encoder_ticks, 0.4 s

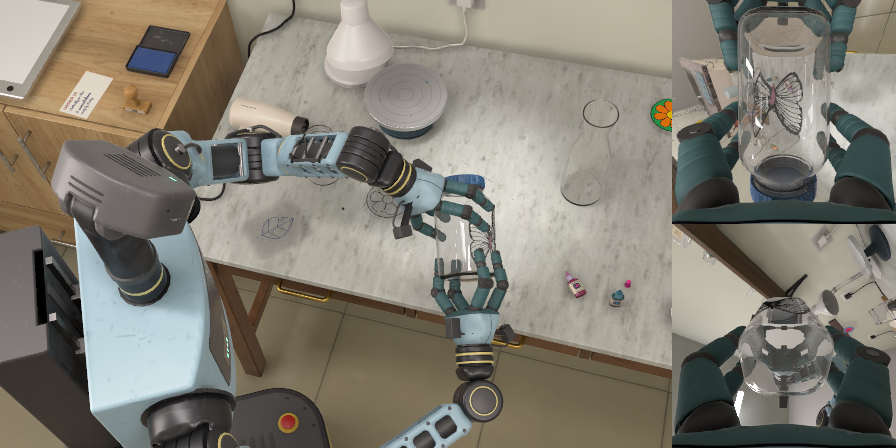R joints 19 5 -23 75 125 -58 119, 518 56 214, 20 92 33, -58 39 -71, 72, tips 19 -42 131, 19 46 131, -19 46 131, -19 -43 131. L joints 30 30 -27 125 33 -88 14, 528 120 239, 64 -29 -71, -60 39 -70, 79, tips 18 48 131, 19 -48 131, -19 -49 131, -19 48 131. Torso joints 649. Camera 264 -606 1501, 4 52 -85, 97 -22 -9
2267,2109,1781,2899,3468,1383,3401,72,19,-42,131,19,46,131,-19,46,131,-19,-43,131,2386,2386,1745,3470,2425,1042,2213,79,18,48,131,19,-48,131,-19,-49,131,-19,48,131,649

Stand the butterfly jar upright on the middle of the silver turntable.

2264,2109,1784,2897,3472,1376,3397,80,19,-47,131,19,51,131,-19,51,131,-19,-48,131,2384,2390,1750,3471,2430,1044,2210,61,18,8,123,19,8,115,-19,8,114,-19,-9,114,649
